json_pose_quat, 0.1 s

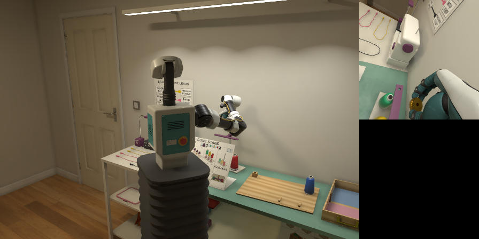R 476 -587 318, -4 3 -100, 99 16 -4, 20, tips 14 23 125, 24 56 126, 7 59 126, -10 43 56, -22 42 51. Base. Camera -1302 431 912, 90 -34 -26, -36 -93 -2
{"arm": {"position": [0.476, -0.587, 0.318], "rotation": [0.027, -0.647, -0.762, 0.002], "gripper": 0.020, "thumb": [0.014, 0.023, 0.125], "index": [0.024, 0.056, 0.126], "middle": [0.007, 0.059, 0.126], "ring": [-0.010, 0.043, 0.056], "little": [-0.022, 0.042, 0.051]}, "base": [0.000, 0.000, 0.000]}

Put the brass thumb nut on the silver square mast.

{"arm": {"position": [0.475, -0.591, 0.317], "rotation": [0.025, -0.645, -0.763, 0.000], "gripper": 0.005, "thumb": [0.016, 0.042, 0.120], "index": [0.022, 0.047, 0.122], "middle": [0.005, 0.050, 0.121], "ring": [-0.010, 0.044, 0.055], "little": [-0.021, 0.041, 0.052]}}
